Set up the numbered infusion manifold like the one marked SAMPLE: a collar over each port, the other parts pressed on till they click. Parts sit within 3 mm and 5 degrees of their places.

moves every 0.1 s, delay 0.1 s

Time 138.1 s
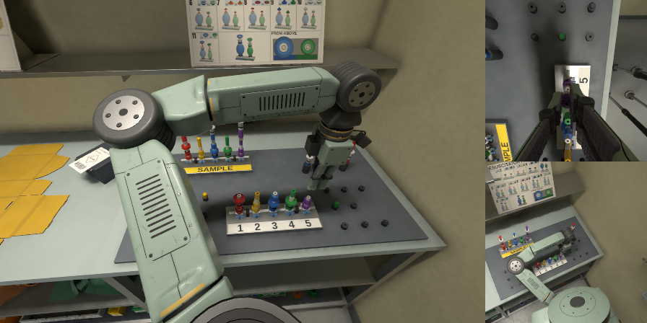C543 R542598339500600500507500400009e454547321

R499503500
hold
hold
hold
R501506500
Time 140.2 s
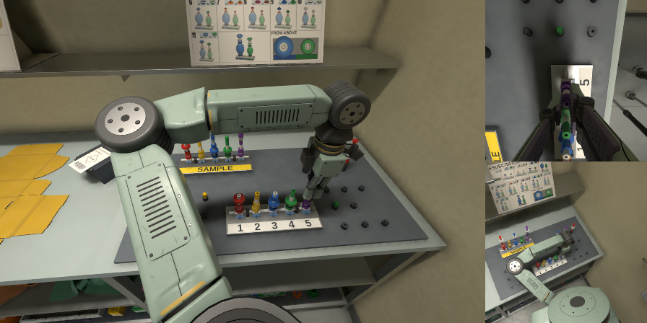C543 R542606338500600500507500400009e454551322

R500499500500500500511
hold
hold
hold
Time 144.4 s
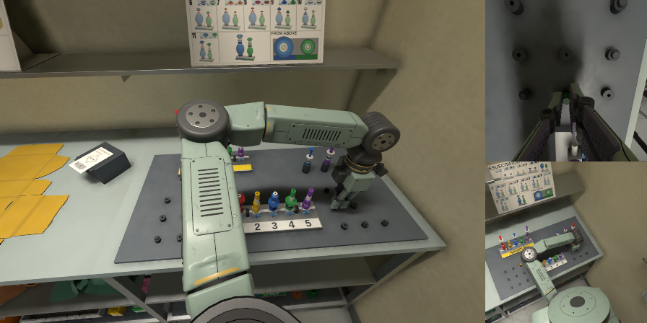C543 R568623343500600500507500400009e478555334

R495459500
R488454498
R479454496
R467461494e472487485
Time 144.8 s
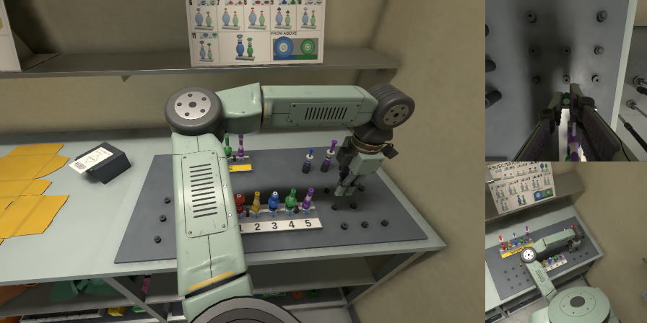C543 R562602343500600501507501400009e473547329

R457470493
R450480492
R449488492
R453495493
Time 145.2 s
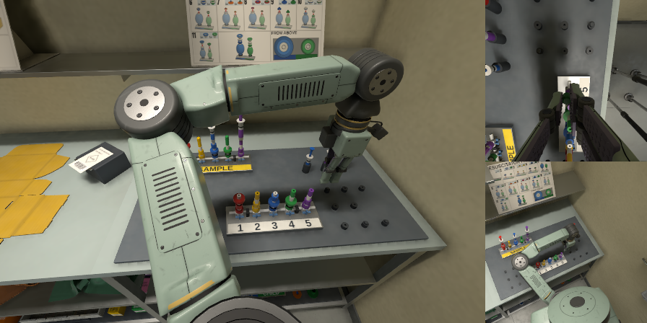C543 R542592340501600501507501400009e455545321

R462499494
R475503496
R486505498
R495505499
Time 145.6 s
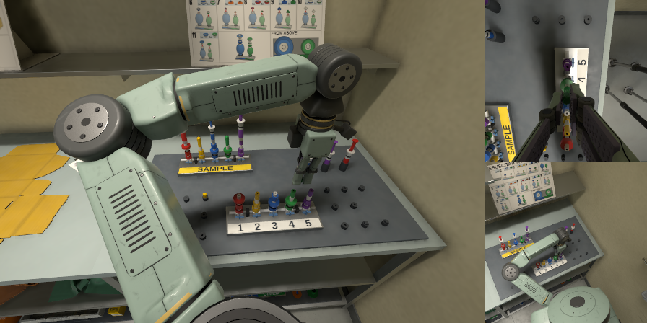C543 R531592338500600500507500400009e445547315

R498504500
hold
R500501500
hold
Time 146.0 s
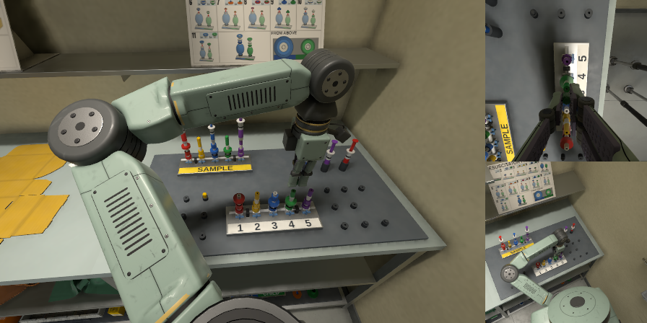C543 R530593338500600500507500400009e444548315

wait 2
R500506500
R500511499
R500511499
R500507500
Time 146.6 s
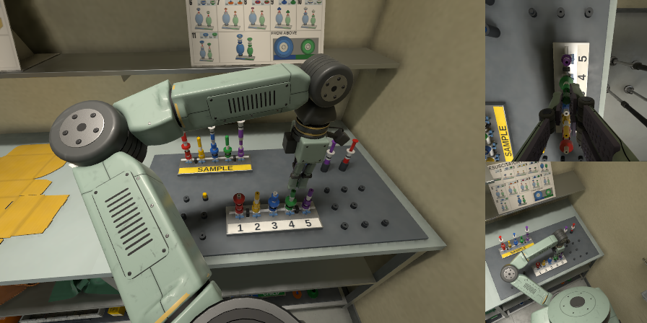C543 R530596337500600500507500400009e444549315

R500506501
R500506500
R500506500
R500506500
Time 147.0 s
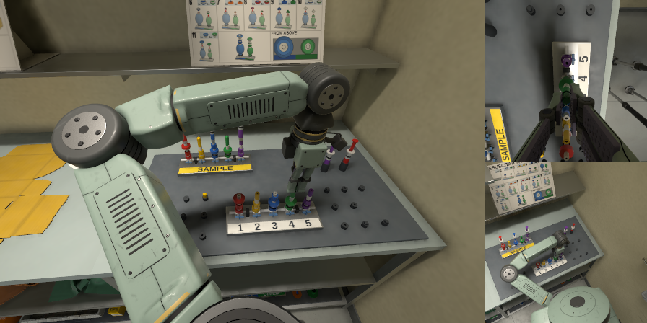C543 R530599337500600500507500400009e443550315

hold
hold
hold
R500508500
R500514500
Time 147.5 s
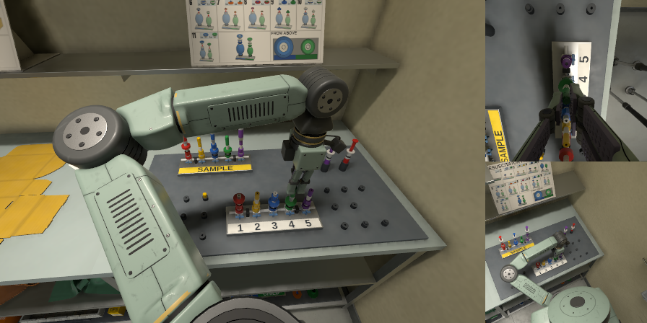C543 R530600338500600501507501400009e443551316

R500514500
R500513500
R500506500
R500500500
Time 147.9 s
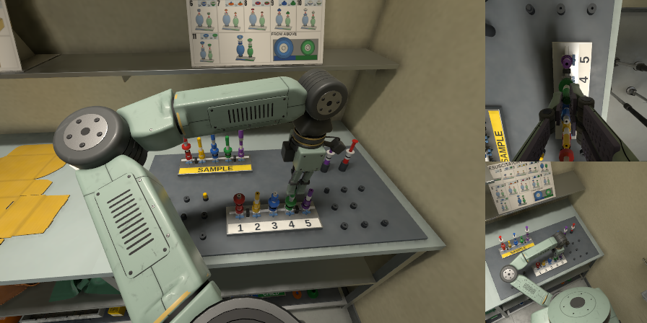C543 R530600338500600501507501400009e443551316

R500498500
hold
hold
R500500500
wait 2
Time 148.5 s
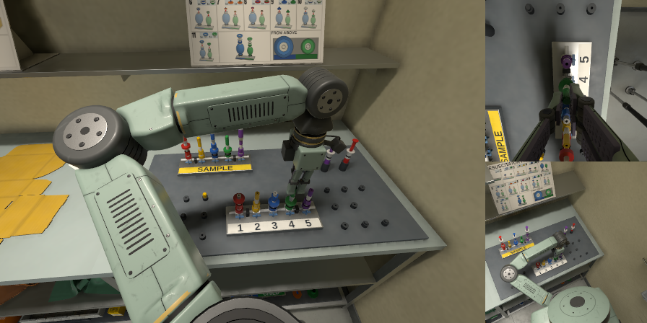C543 R530600338500600500507500400009e443551315

hold
R500500500500500500512
hold
hold
hold
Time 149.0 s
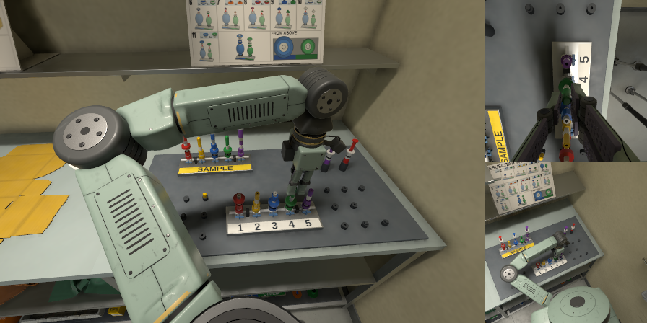C543 R530600338500600500507500400021e443551315

R500496500
R500487499
R496481500
R485482503
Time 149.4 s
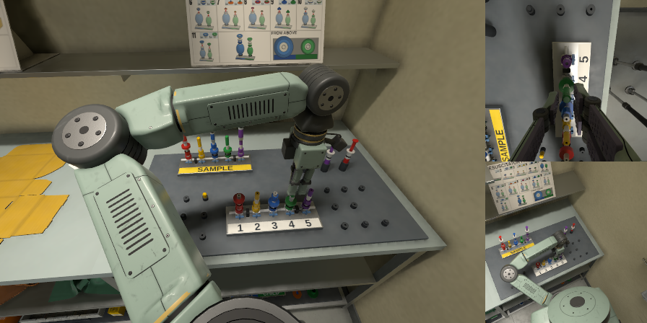C543 R530597337500600500507500400021e443549314

R472487507
R458496510
R450504511
R447508512
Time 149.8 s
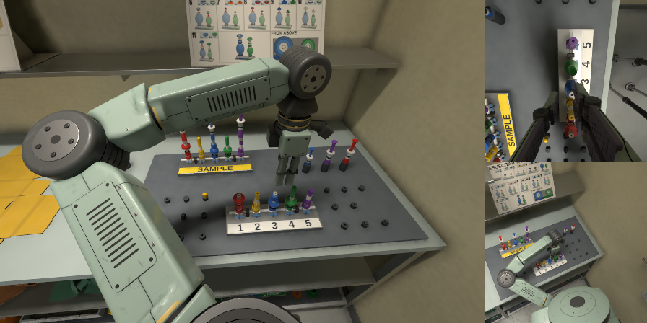C543 R516593341500600500507500400021e432553306

R445509513e472506466
R445510513e475501463
R446511512e479506468
R447512512e483501468
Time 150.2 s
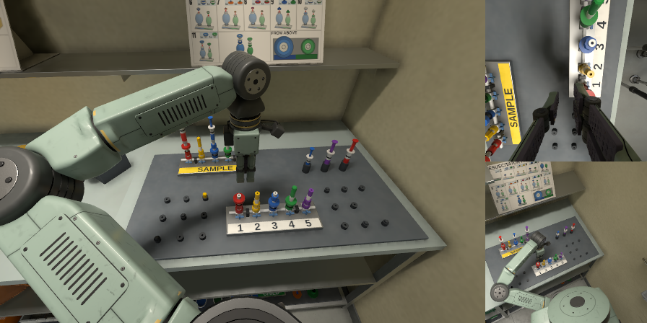C543 R492597346501600500507500400021e421556291

R450517512e486500471
R455526510e487511478
R464533509
R477536506
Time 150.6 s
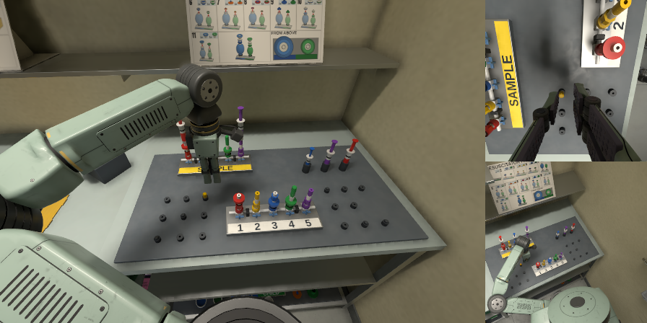C543 R470608352501600500507500400021e415560281

R489532503
R497523501
R500514500
R500507500
